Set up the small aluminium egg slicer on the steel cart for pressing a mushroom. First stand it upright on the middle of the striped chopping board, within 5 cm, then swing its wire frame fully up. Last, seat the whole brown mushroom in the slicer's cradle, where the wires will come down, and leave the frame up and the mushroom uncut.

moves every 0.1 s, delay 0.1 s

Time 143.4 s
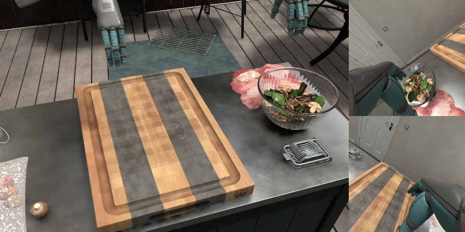C541 R463617452500600500528500404096t515488623i521606624m504606625r487607622e381599519 L582613486500600501473499596096t515512623i521394624m504394625r487393622e620610575

hold
B504500497
B516500491
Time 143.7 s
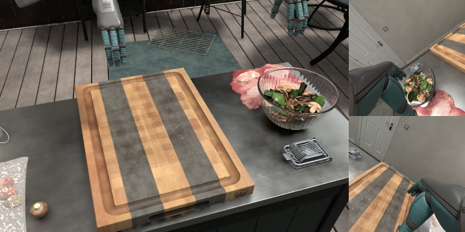C541 R463617452500600500528500404096t515488623i521606624m504606625r487607622e381599519 L582613486500600501473499596096t515512623i521394624m504394625r487393622e620610575

B531501483
B546501475
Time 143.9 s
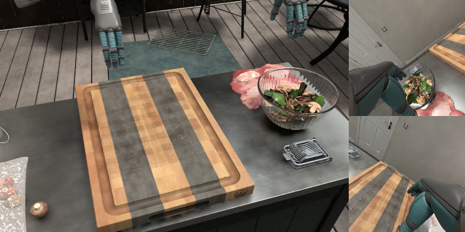C541 R461617450500600500526501404096t515488623i521606624m504606625r487607622e381599518 L581614481500600501474499597096t515512623i521394624m504394625r487393622e620610571

B555502470
B559504467
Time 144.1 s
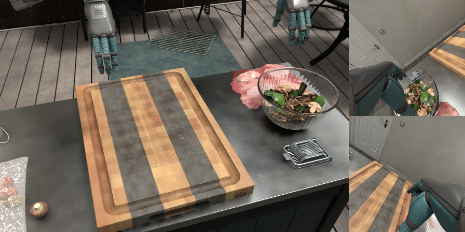C541 R458617441500600500523500403096t515488623i521606624m504606625r487607622e381599513 L579614467500600501478499598096t515512623i521394624m504394625r487393622e622610558

B557505468
B550505471
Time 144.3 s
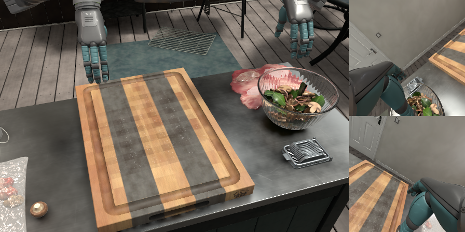C541 R455617430500600500518500402096t515488623i521606624m504606625r487607622e380599507 L577613451500600501483499599096t515512623i521394624m504394625r487393622e623610540

B539505477
B525504485
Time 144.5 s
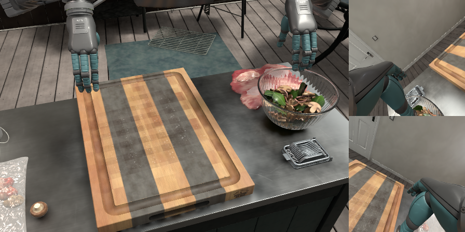C541 R451616422500600500514500401096t515488623i521606624m504606625r487607622e380599501 L574613437500600501487499599096t515512623i521394624m504394625r487393622e624610524

hold
hold
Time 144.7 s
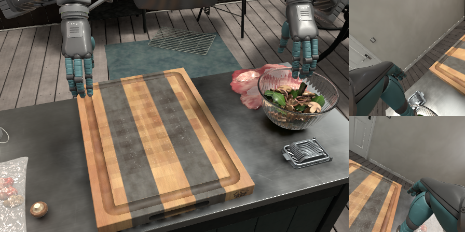C541 R450616418500600500512500401096t515488623i521606624m504606625r487607622e380599498 L573613432500600501489499599096t515512623i521394624m504394625r487393622e625610514

hold
hold
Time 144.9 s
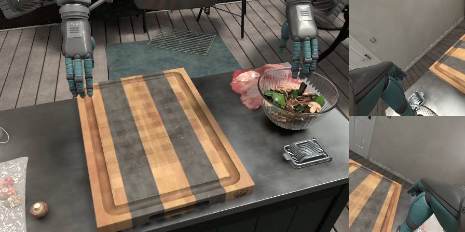C541 R450617419500600500512500401096t515488623i521606624m504606625r487607622e380599498 L573614433500600501489499599096t515512623i521394624m504394625r487393622e625610514

hold
hold
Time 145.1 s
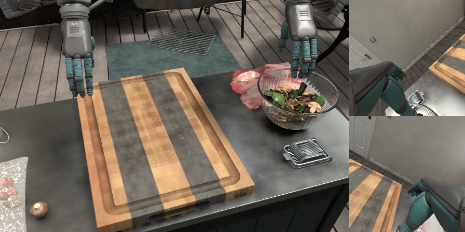C541 R450617419500600500512500401096t515488623i521606624m504606625r487607622e380599498 L573613433500600501489499599096t515512623i521394624m504394625r487393622e625610515

hold
hold
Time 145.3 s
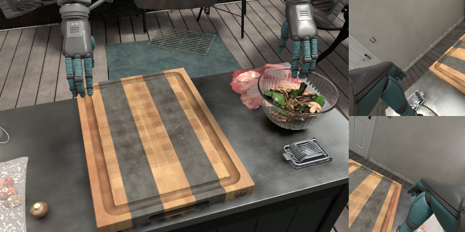C541 R450617419500600500512500401096t515488623i521606624m504606625r487607622e380599498 L573613433500600501489499599096t515512623i521394624m504394625r487393622e625610515

Li499500500m500508500r500502501
Li497500500m500530494r500525500
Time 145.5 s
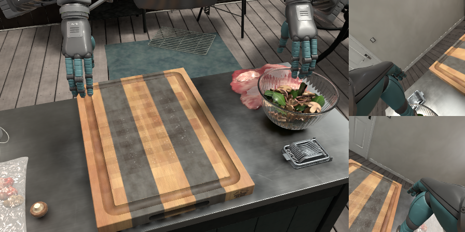C541 R450617419500600500512500401096t515488623i521606624m504606625r487607622e380599498 L573613433500600501489499599096t515512623i521394624m504394625r487393622e625610514

Li495500500m501553474r501555484
Li495500500m502551453r502559458
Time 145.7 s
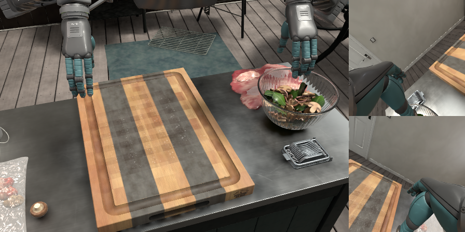C541 R450617419500600500512500401096t515488623i521606624m504606625r487607622e380599498 L573613433500600501489499599092t515512623i519394624m504415622r487409623e625610514

Lm502530457r502538446
Lr501511464
